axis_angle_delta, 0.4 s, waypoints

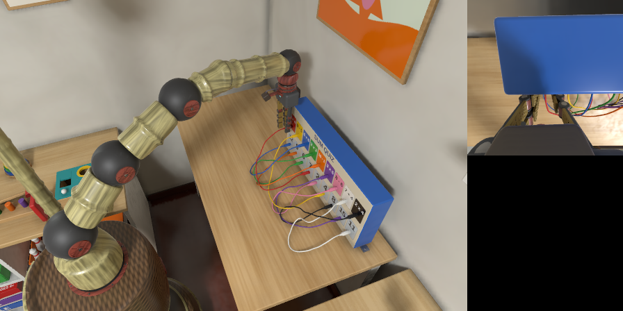R 828 162 165, 3 0 -100, -15 -99 0, 24. Camera 242 -584 989, 29 62 -72, 88 -48 -6

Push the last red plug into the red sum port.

position: -6.7 1.2 6.8; rotation: -0.12 0.70 -0.70 0.9; gripper: 6.4
